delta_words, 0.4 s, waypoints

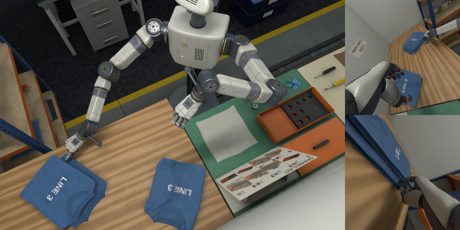R -635 1380 426, -44 90 4, -60 -25 -76, 0, tips 33 78 94, 29 112 121, 5 40 64, -10 38 59, -22 37 55. L 8 984 452, 0 100 -1, 80 1 60, 60, tips 15 -9 124, 21 -84 126, 4 -84 125, -12 -84 122, -27 -87 110. Base. Camera 2201, -4 91 42, 100 4 0

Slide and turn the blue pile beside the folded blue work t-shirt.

R right 5 down 5 away 8 tipaway 1 tipleft 1t500500501i500498501m500500500r500500500l501500500 L right 0 open 1t500500500i500500500m500500500r500500500 B500500500
